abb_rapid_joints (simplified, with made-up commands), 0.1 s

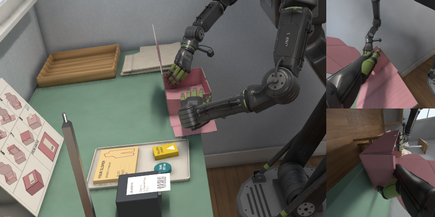R joints 35 51 -71 103 56 -19 -63, 458 -124 808, 68 8 -73, -11 99 0, 3, tips 13 39 122, 16 57 123, 3 57 124, -12 57 121, -28 57 109. L joints 21 39 -39 73 118 -73 -104, 379 148 783, -3 -53 -85, 12 84 -53, 30, tips 55 -104 74, 26 -145 96, 4 -153 102, -17 -145 98, -40 -123 86. Torso joints 470. Base. Camera 416 1632 1598, 5 -89 -46, -99 1 -14
T_ROB_R: MoveAbsJ [34.6,50.7,-70.6,103.5,55.6,-19.4,-62.5], v10, fine, tool0;
T_ROB_R: g_MoveTo 2.8;
T_ROB_R: Set_thumb [13.2,39.2,122.5];
T_ROB_R: Set_index [16.2,57.0,123.4];
T_ROB_R: Set_middle [2.5,56.9,124.4];
T_ROB_R: Set_ring [-12.0,56.9,121.2];
T_ROB_R: Set_little [-28.2,56.6,109.0];
T_ROB_L: MoveAbsJ [21.2,38.7,-39.4,73.3,117.8,-72.8,-104.4], v10, fine, tool0;
T_ROB_L: g_MoveTo 29.9;
T_ROB_L: Set_thumb [55.2,-104.0,73.9];
T_ROB_L: Set_index [26.0,-144.8,95.5];
T_ROB_L: Set_middle [4.0,-153.1,101.9];
T_ROB_L: Set_ring [-17.2,-144.6,97.6];
T_ROB_L: Set_little [-39.9,-122.8,85.5];
Set_torso [469.5];
Set_base [0.0,0.0,0.0];

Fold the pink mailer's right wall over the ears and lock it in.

T_ROB_R: MoveAbsJ [33.4,50.2,-72.1,101.2,55.3,-15.5,-65.2], v150, fine, tool0;
T_ROB_R: g_MoveTo 0.0;
T_ROB_R: Set_thumb [20.6,77.0,99.7];
T_ROB_R: Set_index [19.4,39.2,115.6];
T_ROB_R: Set_middle [4.2,46.3,119.1];
T_ROB_R: Set_ring [-11.4,52.5,119.6];
T_ROB_R: Set_little [-27.2,55.3,108.6];
T_ROB_L: MoveAbsJ [21.4,38.6,-39.6,73.0,117.5,-72.7,-104.2], v20, fine, tool0;
T_ROB_L: g_MoveTo 28.5;
T_ROB_L: Set_index [27.0,-143.8,97.5];
T_ROB_L: Set_ring [-17.2,-144.5,97.7];
T_ROB_L: Set_little [-39.9,-122.2,86.0];
